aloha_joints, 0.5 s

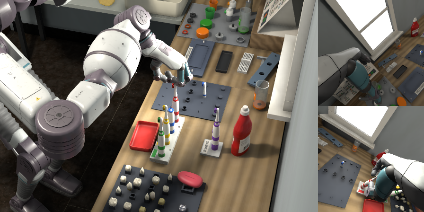R joints 117 17 -87 124 45 -99 92, 581 156 153, 2 -1 -100, 99 17 2, 11, tips 24 36 133, 26 81 136, 8 54 93. L joints 20 66 56 113 77 -97 3, 511 652 318, 0 0 -100, -100 0 0, 119, tips 21 13 152, 30 -130 154, 6 -130 154. Torso joints 290. Camera 1278 -934 1269, -41 60 -68, 83 55 -2
[0.355, 1.145, 0.976, 1.978, 1.343, -1.687, 0.047, 1.00, 0.021, 0.013, 0.152, 0.030, -0.130, 0.154, 0.006, -0.130, 0.154, 2.035, 0.290, -1.518, 2.160, 0.787, -1.725, 1.607, 0.09, 0.024, 0.036, 0.133, 0.026, 0.081, 0.136, 0.008, 0.054, 0.093, 0.290]

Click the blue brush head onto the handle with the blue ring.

[0.354, 1.146, 0.973, 1.975, 1.342, -1.684, 0.046, 1.00, 0.021, 0.013, 0.152, 0.030, -0.130, 0.154, 0.006, -0.130, 0.154, 2.062, 0.252, -1.484, 2.122, 0.850, -1.751, 1.620, 0.10, 0.024, 0.035, 0.133, 0.026, 0.081, 0.136, 0.008, 0.055, 0.094, 0.290]
